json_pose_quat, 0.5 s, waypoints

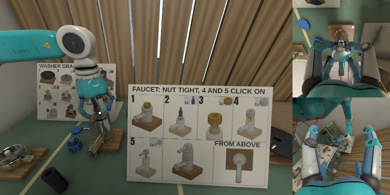R 322 -105 560, -23 87 -43, 93 33 18, 126, tips 0 -73 123, 72 0 123, 0 72 123, -72 0 123. L 375 275 164, 0 0 -100, 88 -48 0, 49, tips 0 31 123, 31 0 123, 0 -31 123, -31 0 123. Base. Camera 161 30 396, 80 28 -52, 33 -94 0
{"right": {"position": [0.322, -0.105, 0.560], "rotation": [0.389, -0.446, -0.718, -0.368], "gripper": 0.126, "thumb": [0.000, -0.073, 0.123], "index": [0.072, 0.000, 0.123], "middle": [0.000, 0.072, 0.123], "ring": [-0.072, 0.000, 0.123]}, "left": {"position": [0.375, 0.275, 0.164], "rotation": [0.001, -0.860, -0.510, 0.000], "gripper": 0.049, "thumb": [0.000, 0.031, 0.123], "index": [0.031, 0.000, 0.123], "middle": [0.000, -0.031, 0.123], "ring": [-0.031, 0.000, 0.123]}, "base": [0.000, 0.000, 0.000]}

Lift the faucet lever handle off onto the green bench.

{"right": {"position": [0.322, -0.104, 0.560]}, "left": {"position": [0.375, 0.276, 0.164], "gripper": 0.022, "thumb": [0.000, 0.011, 0.118], "index": [0.006, 0.000, 0.115], "middle": [0.000, -0.006, 0.115], "ring": [-0.006, 0.000, 0.115]}}
